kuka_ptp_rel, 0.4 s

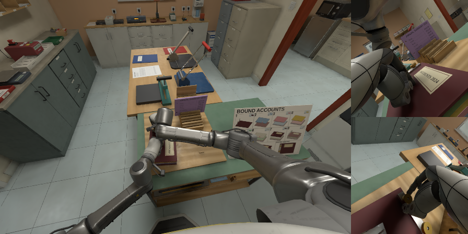R joints 42 21 -64 91 17 -66 55, 641 19 941, 0 0 -100, 93 36 0, 12, tips 15 31 134, 18 72 135, 7 47 73, -11 43 64. L joints 8 22 -56 98 -49 -35 74, 535 -5 930, 53 -24 -81, -74 33 -58, 0, tips 22 -48 87, 19 -47 133, 7 -47 80, -11 -43 71. Torso joints 907. Base. Head -10 48. Camera 130 -13 1604, 66 -12 -74, -17 -98 0

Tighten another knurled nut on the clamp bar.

R: GRIP(18.3)
R: SET_thumb({thumb_x -0.4, thumb_y -4.7, thumb_z -0.2})
R: SET_index({index_x -0.8, index_y 1.2, index_z 0.0})
R: SET_middle({middle_x 0.0, middle_y 0.0, middle_z 4.0})
R: SET_ring({ring_x 0.0, ring_y 0.1, ring_z 4.6})
